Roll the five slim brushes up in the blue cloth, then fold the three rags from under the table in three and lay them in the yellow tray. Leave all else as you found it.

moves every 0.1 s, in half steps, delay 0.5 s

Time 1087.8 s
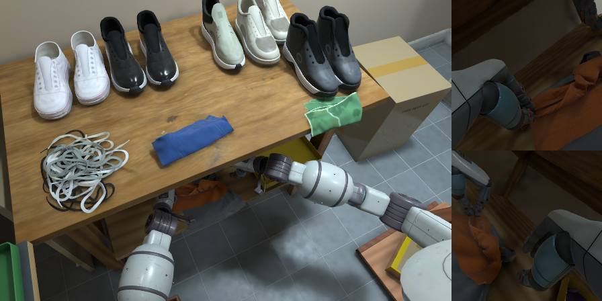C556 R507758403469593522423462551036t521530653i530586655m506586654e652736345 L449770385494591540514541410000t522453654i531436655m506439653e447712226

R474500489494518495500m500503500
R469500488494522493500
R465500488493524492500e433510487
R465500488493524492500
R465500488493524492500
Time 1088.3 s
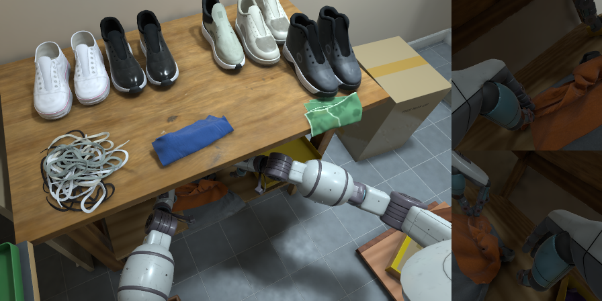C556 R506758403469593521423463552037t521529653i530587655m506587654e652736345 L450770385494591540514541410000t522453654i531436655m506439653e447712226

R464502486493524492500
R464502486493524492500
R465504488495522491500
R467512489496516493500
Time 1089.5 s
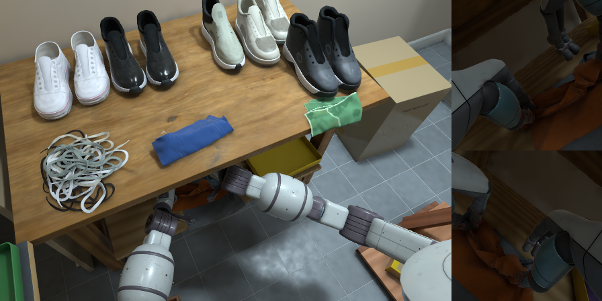C556 R487763397490598516447481583042t521527653i530589655m506590655e616740336 L449770385494591540514541410000t522453654i531436655m506439653e447712226

R501510502
R500508500
hold
hold
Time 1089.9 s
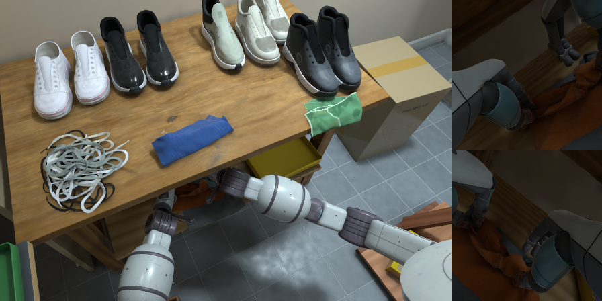C556 R486766397490598516447481583042t521527653i530589655m506590655e615741335 L449770385494591540514541410000t522453654i531436655m506439653e447712226

hold
R499502498t500503500i500497500m500496500
R497504497499500498500t500505500i500495500m500495500
R494506495i500495500m500495500
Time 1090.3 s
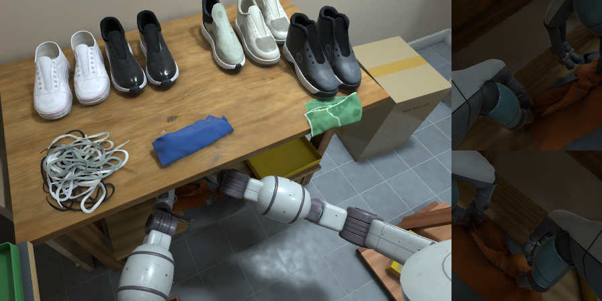C556 R486768397489598516447481583042t521527653i530589655m506590655e616741335 L449770385494591540514541410000t522453654i531436655m506439653e447712226

R494506495t500503500i500495500m500495500
R494506495498500499500t500503500i500495500m500495500
R495504497i500495500m500495500
R498502499t500503500i500495500m500495500
Rt500503500i500495500m500495500
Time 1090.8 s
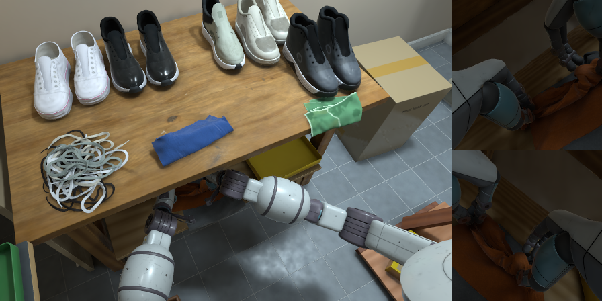C556 R485768396490598516447481583035t521530653i530585655m506586655e615741335 L449770385494591540514541410000t522453654i531436655m506439653e447712226

Rt500504500i500495500m500495500
Rt500504500i500494500m500495500
Rt500504500i500494500m500495500
Rt500504500i500494500m500495500
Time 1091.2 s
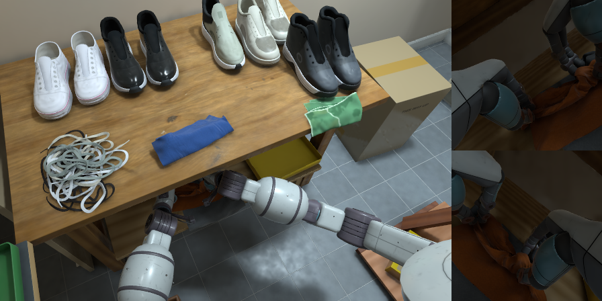C556 R484769395491598515447483583025t521534653i530579655m506579655e614741334 L449770385494591540514541410000t522453654i531436655m506439653e447712226

Rt500504500i500494500m500495500
Rt500505500i500493500m500495500
Rt500505500i500493499m500494499
Rt500505500i500493499m500494500
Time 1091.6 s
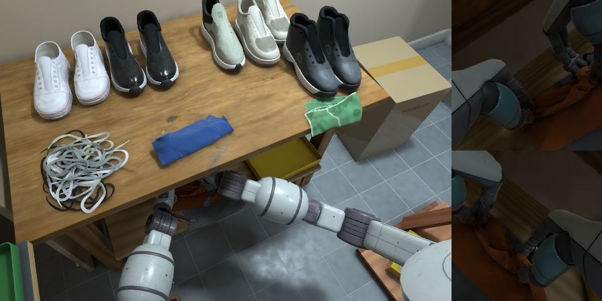C556 R484769395491598515447483583016t521537653i530573655m506573655e614741334 L449770385494591540514541410000t522453654i531436655m506439653e447712226

Rt500506500m500495500
Rt500507500m500495500
Rt500508499
Rt501513496i499491497m500495498
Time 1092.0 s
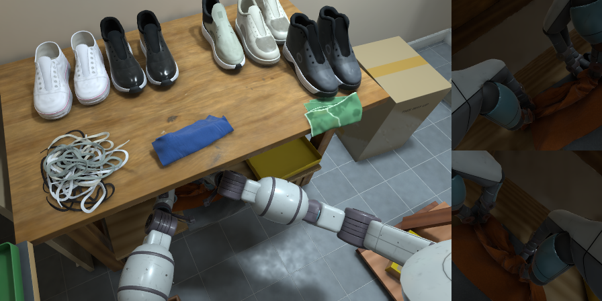C556 R484769395491598515447483583004t521541653i530566656m506567655e614741334 L449770385494591540514541410000t522453654i531436655m506439653e447712226

Rt502522492i499484494m500493496
Rt504529488i498479491m501491494
Rm501491495
hold
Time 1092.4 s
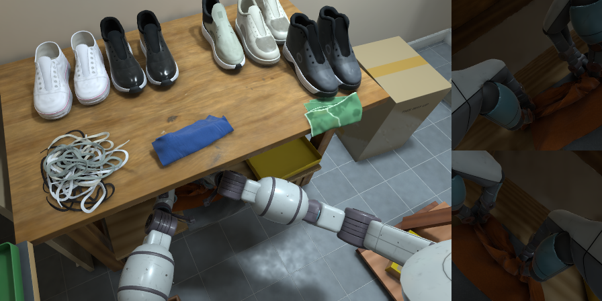C556 R484769395491598515447483583000t521544655i530564655m506562655e614741334 L449770385494591540514541410000t522453654i531436655m506439653e447712226

Rt503528489
hold
hold
hold
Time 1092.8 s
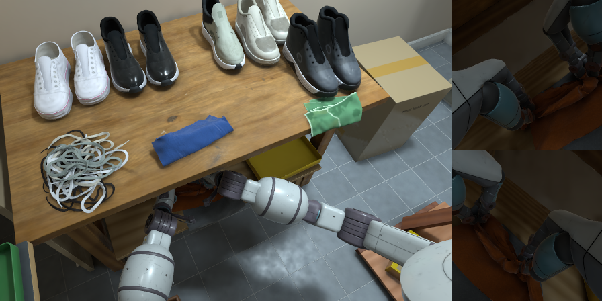C556 R484769395491598515447483583000t521546654i532562655m506560654e614741334 L449770385494591540514541410000t522453654i531436655m506439653e447712226

hold
hold
hold
hold
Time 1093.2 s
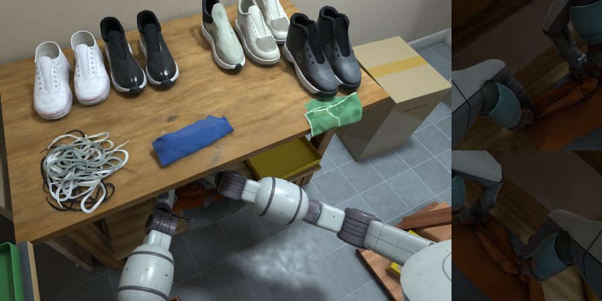C556 R484769395491598515447483583000t521546654i533562655m506560654e614741334 L449770385494591540514541410000t522453654i531436655m506439653e447712226

hold
R505498503502500501500
R507496504505500503500
R512496505506500505500
R512496505506500505500
R512496505506500505500
R510494505506500505500
R512494507505500503500
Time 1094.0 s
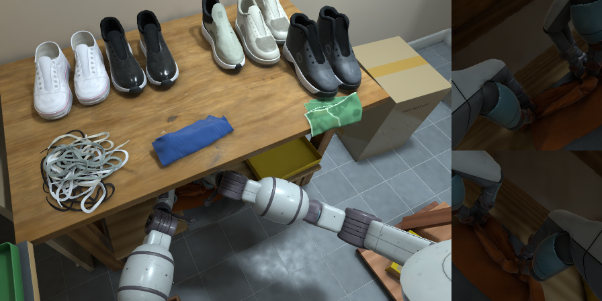C556 R485769396490598516447481583000t522546654i533562655m506560654e615741334 L449770385494591540514541410000t522453654i531436655m506439653e447712226

R512494507505500503500
R512494507506500505500
R510494505506500505500
R510496505507500502500
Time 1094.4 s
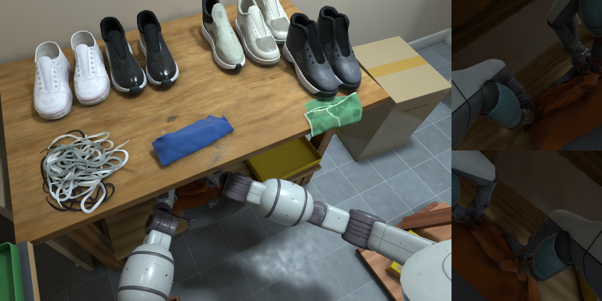C556 R487768397487597520448476582000t522546654i533562655m506559654e618742334 L450770385494591540514541410000t522453654i531436655m506439653e447712226

R510494505507500502500
R512494505506500505500
R512494505506500505500e520502503
hold
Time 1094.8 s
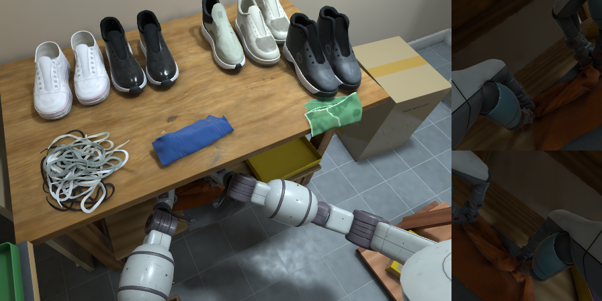C556 R490766398484596524448471581000t521546654i533562655m506559654e621743333 L449770385494591540514541410000t522453654i531436655m506439653e447712226

hold
hold
hold
R505500503502500501500
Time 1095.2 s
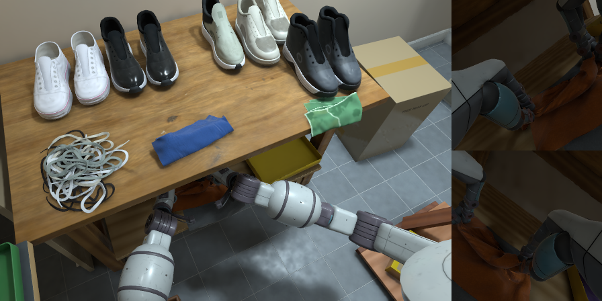C556 R492765399482594528449467579000t521546654i533562655m506559654e625744333 L449770385494591540514541410000t522453654i531436655m506439653e447712226

R510498505503500503500
R512500505505500503500
R510500505505500503500
R509500503505500503500
R510498505505500503500
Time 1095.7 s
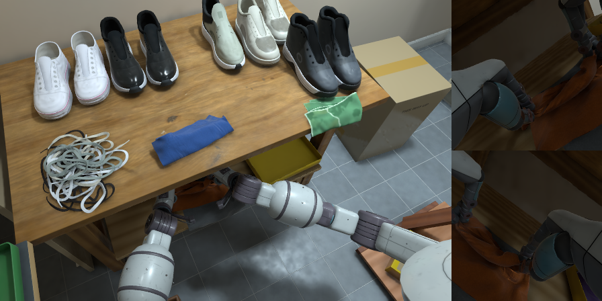C556 R492765400481594529449465579000t521546654i533562655m506559654e627745333 L449770385494591540514541410000t522453654i531436655m506439653e447712226

R510500505505500503500
R510500505504500505500
R512498505504500505500
R512498505505500503500
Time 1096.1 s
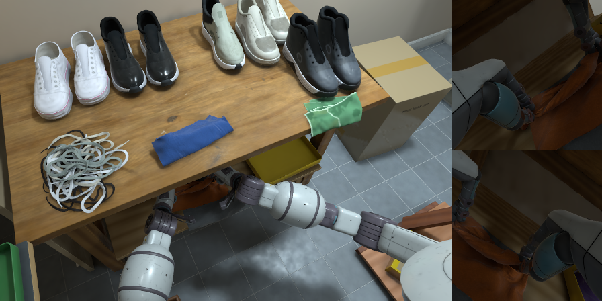C556 R495764401479592532450462578000t521546654i533562655m506559654e630746333 L449770385494591540514541410000t522453654i531436655m506439653e447712226

hold
hold
hold
R504502501 L503500503
